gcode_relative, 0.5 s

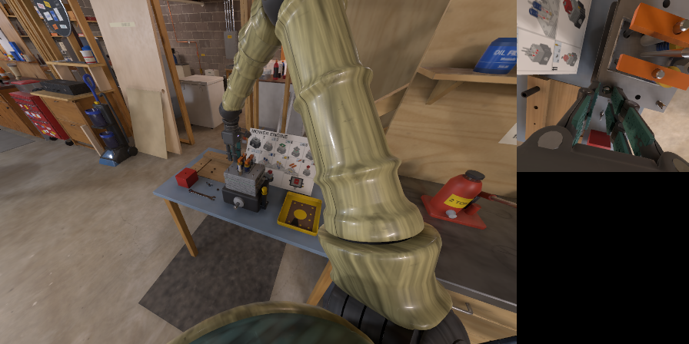R 797 -328 217, 1 0 -100, -58 81 0, 21. Base. Head -32 38. Camera 123 -46 683, 67 -42 -62, -53 -85 0

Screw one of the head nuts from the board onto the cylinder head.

G91 G1 X-13.7 Y6.1 Z-0.8 A-0.4 B0.1 C54.6 S9.5
